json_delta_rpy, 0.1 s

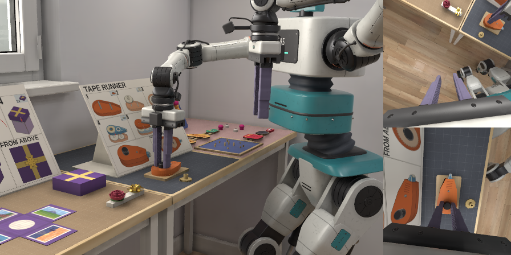R 505 -26 40, 0 0 -100, -64 77 0, 23. L 340 299 247, 0 0 -100, -20 -98 0, 38. Base. Camera 800 1308 423, -27 -94 -19, -96 27 2

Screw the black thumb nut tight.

{"right": {"rotation": {"roll": 0.0, "pitch": 0.0, "yaw": -2.0}, "grip": 0.09}}
